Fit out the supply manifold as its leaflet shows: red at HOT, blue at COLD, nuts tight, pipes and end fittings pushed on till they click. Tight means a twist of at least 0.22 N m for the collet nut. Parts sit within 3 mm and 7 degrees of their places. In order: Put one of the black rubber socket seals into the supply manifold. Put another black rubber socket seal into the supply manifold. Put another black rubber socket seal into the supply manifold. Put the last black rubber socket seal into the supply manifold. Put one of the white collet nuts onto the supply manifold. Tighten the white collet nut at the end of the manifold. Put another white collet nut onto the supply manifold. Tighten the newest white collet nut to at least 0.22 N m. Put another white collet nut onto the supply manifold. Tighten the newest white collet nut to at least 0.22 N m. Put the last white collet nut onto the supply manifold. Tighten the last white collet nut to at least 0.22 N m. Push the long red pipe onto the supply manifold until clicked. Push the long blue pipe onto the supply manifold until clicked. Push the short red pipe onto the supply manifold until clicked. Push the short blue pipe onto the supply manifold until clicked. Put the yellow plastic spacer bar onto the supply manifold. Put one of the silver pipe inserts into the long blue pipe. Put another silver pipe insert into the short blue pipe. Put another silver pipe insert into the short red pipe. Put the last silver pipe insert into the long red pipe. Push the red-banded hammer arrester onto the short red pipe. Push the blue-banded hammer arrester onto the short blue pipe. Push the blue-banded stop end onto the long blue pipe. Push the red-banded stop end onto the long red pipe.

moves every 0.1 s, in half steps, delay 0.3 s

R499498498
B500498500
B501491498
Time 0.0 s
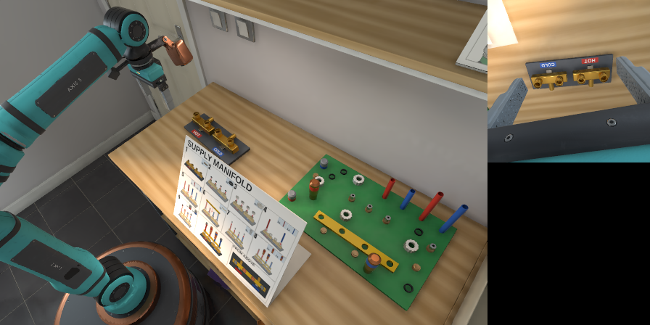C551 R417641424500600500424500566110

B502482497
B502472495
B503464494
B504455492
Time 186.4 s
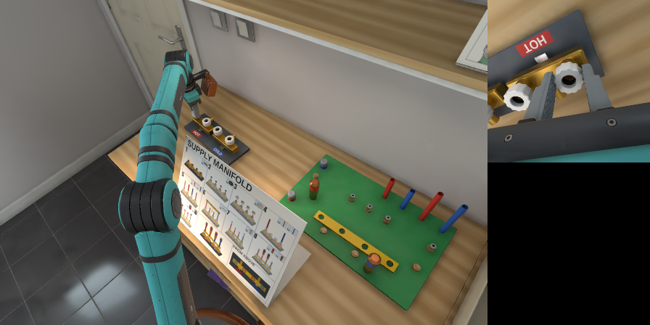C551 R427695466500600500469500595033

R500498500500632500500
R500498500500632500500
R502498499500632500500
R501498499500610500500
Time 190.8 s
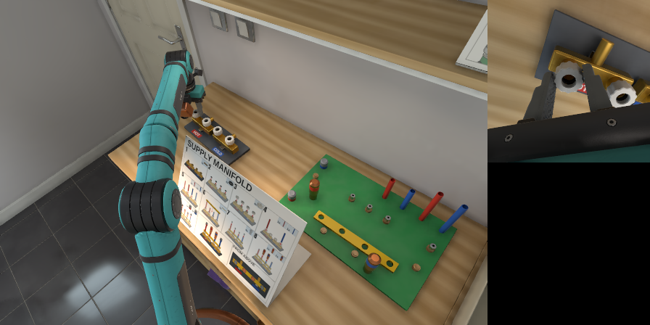C551 R427695467500600500598500480033

R500498498500546500500
R500498498500590500500
R500498498500626500500
R501498497500630500500
R500498497500632500500
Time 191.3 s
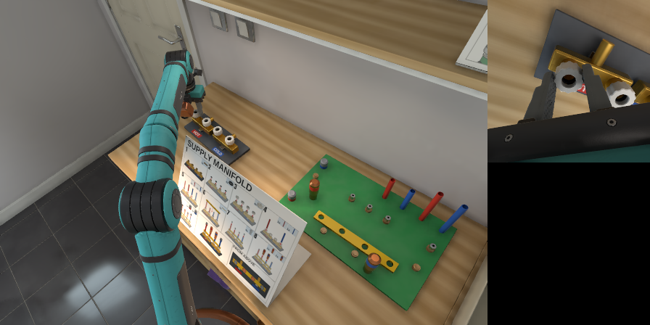C551 R427695467500600500594500467033

R500498497500632500500
R499498497500632500500
R499498497500632500500
R500498498500632500500
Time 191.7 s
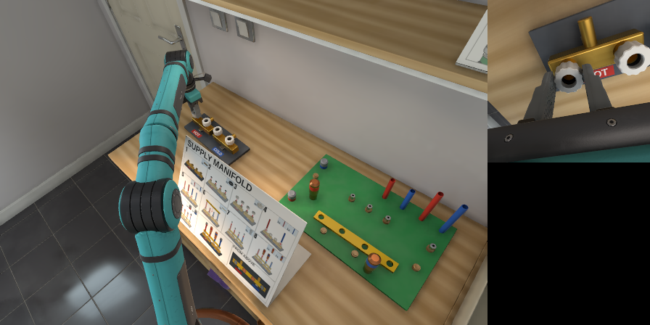C551 R427695466500600500551500414033

R500498498500632500500
R499498498500632500500
R499498498500632500500
R499498498500632500500
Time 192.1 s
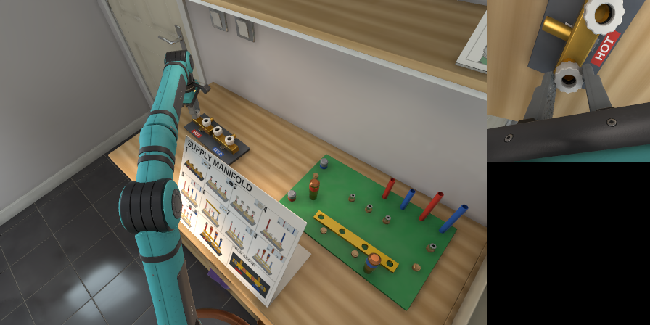C551 R428695466500600500472500404033

R498498499500632500500
R499498497500632500500
R499498498500632500500
R500498498500632500500
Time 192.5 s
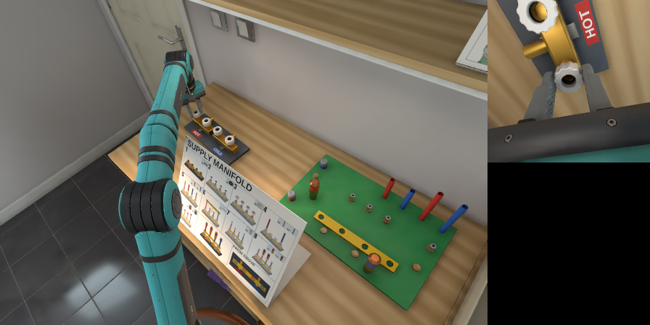C551 R427695466500600500411500454033

R500498498500632500500
R499498498500632500500
R499498498502632499500
R499498499501632499500
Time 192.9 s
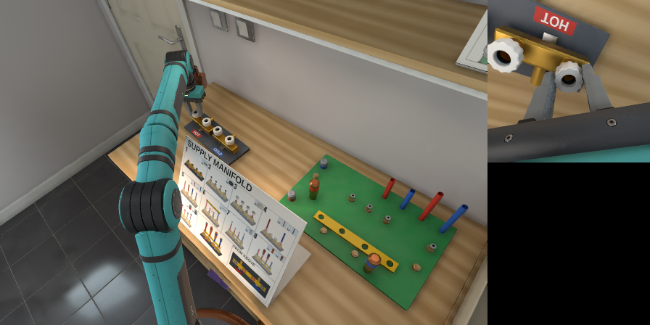C551 R427695466500600500406500533033

R500498500500632500500
R501498498500632500500
R500498498500632500500
R500498498500632500500
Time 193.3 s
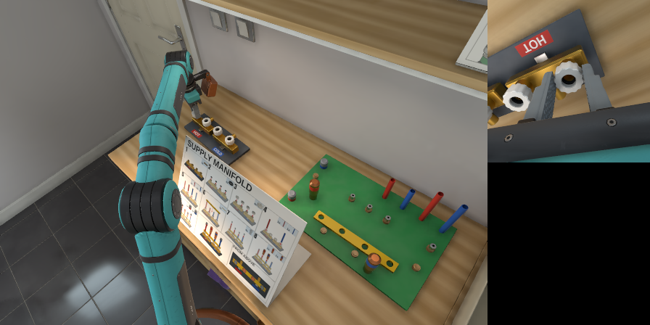C551 R427695466500600500469500595033

R500498498500632500500
R499500498500632500500
R501500497500632500500
R501500499500612500500
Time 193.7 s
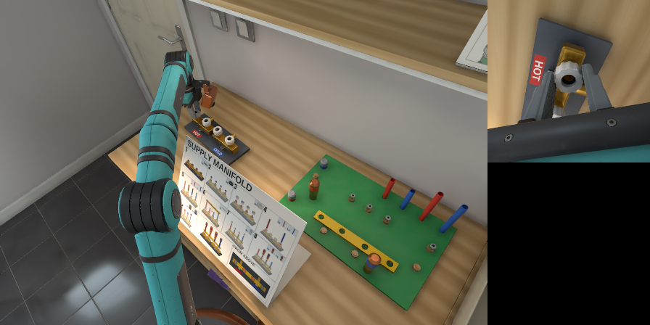C551 R427695466500600500539500592033

R501498498500568500500
R501498498500528500510
hold
hold
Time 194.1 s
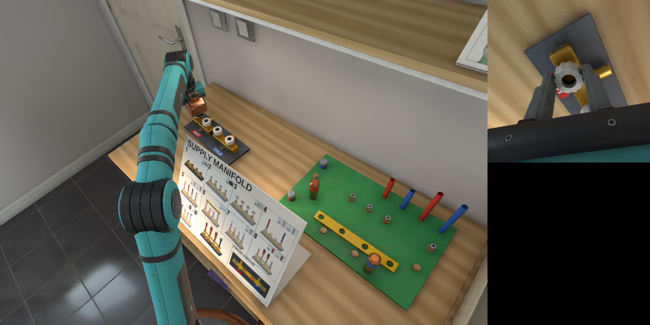C551 R427695467500600500593500537033

hold
R499496496500478500500
R499496496500436500500
R499496498500396500500
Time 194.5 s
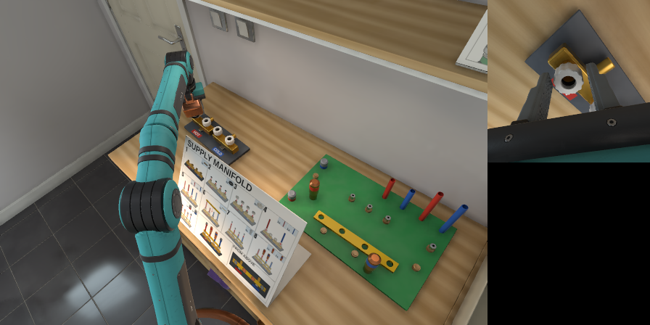C551 R428696467500600500597500525043

R499496497500374500500
R499496497500370500500
R500496497500370500500
R501496497500370500500
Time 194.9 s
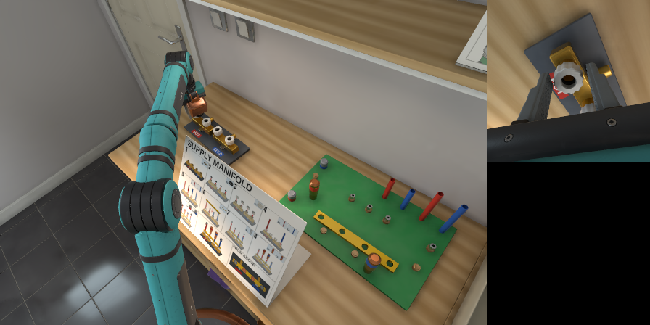C551 R427695467500600500579500562043

R501496497500368500500
R500498498502368500500
R500496498502368500500
R498496498502370500500
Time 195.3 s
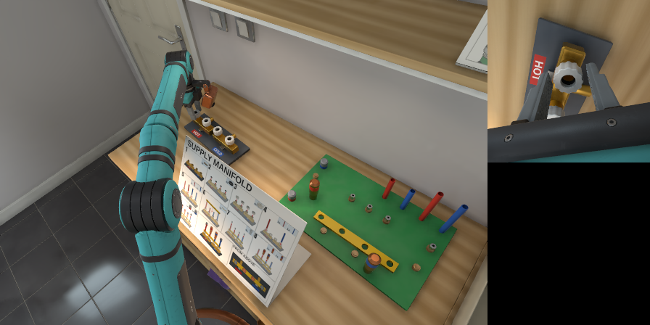C551 R427695467500600499520501598043

R500496496500370500500
R500496497500370500500
R500496497500368500500
R501496497500368500500
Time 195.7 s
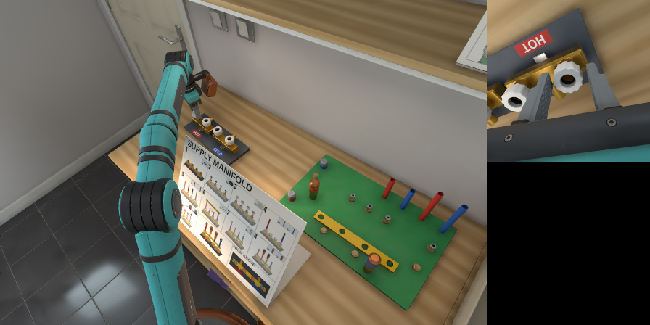C551 R427695467500600500435500576043

R501498497500370500500
R499496496500370502500
R500496498500370502500
R499496498500368500500
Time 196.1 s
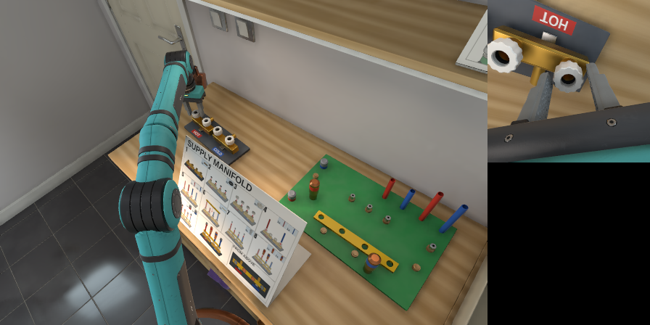C551 R427695467500600500401500515043

R501498498500368500500
R500498497500368500500
R500496497500370500500
R501496497500370500500
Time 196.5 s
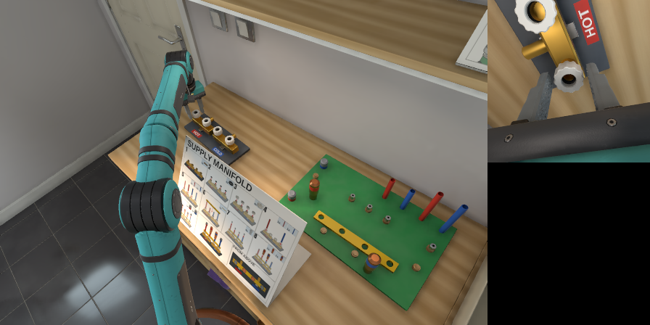C551 R427695467500600500421500439043

R499496496500370500500
R500496496500370500500
R500496498500368500500
R501496498500368500500
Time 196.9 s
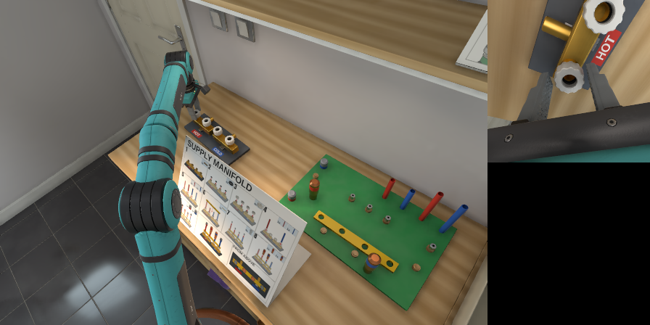C551 R427695467500600500500500400043

R501498498498368499500
R500498497498372499497
R498496497500406500497
R498496496500450500481
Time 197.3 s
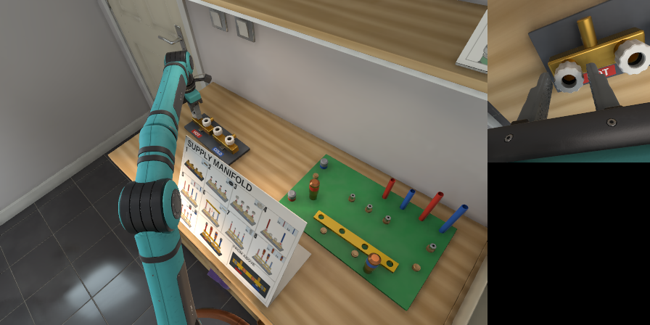C551 R428695467500600501565500424043

hold
hold
hold
R500496498500546500490
